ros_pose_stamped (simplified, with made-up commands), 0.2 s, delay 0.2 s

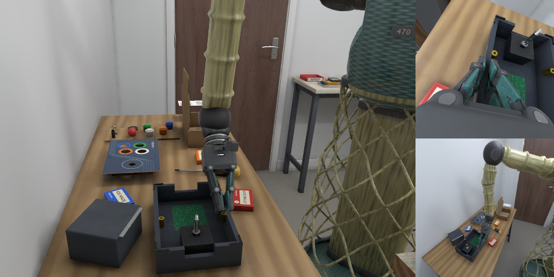R 687 -203 50, 46 54 -71, 76 -65 0, 10. Base. Camera 1232 181 495, -72 -58 -38, -64 77 3
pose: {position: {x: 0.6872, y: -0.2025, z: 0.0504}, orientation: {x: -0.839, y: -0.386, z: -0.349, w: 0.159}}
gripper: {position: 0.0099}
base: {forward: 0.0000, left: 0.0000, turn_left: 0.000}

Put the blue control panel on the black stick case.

pose: {position: {x: 0.6898, y: -0.1890, z: 0.0510}, orientation: {x: -0.839, y: -0.386, z: -0.350, w: 0.159}}
gripper: {position: 0.0064}
